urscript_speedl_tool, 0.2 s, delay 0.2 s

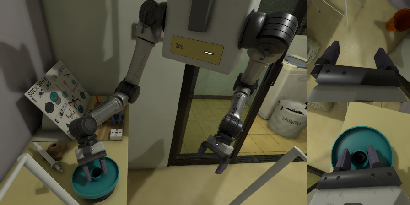R -163 563 399, 35 76 -55, -84 0 -54, 46. L 276 577 487, -37 87 -33, -51 11 85, 94. Base. Camera 645, 4 53 85, 100 -8 0

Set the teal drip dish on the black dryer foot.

speedl(in_tool([-0.049, 0.001, 0.050, 0.00, 0.00, 0.00]), a=5) # right
rq_move(157) # right
speedl(in_tool([0.000, 0.000, 0.000, 0.00, 0.00, 0.00]), a=5) # left
rq_move(0) # left
set_base([0.000, 0.000, 0.00])
